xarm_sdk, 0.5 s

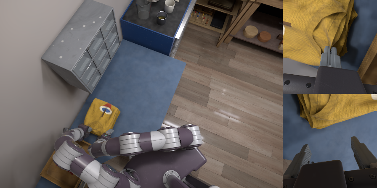R 336 173 887, 23 -29 -93, 46 -81 36, 89. L 461 254 875, 14 -31 -94, -47 82 -34, 2. Base. Camera 156 39 1957, 27 -19 -94, -58 -81 0
right.set_servo_cartesian([335.9, 173.2, 886.9, 158.6, -2.9, 30.6])
right.set_gripper_position(804)
left.set_servo_cartesian([461.0, 254.2, 875.0, -160.2, -1.5, -150.7])
left.set_gripper_position(19)
base.move(0.0, 0.0, 0.0)

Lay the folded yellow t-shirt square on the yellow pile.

right.set_servo_cartesian([335.7, 173.1, 887.0, 158.6, -2.9, 30.6])
left.set_servo_cartesian([456.2, 263.2, 878.5, -156.2, -1.2, -150.8])
left.set_gripper_position(0)
base.move(0.0, 0.2, 0.0)
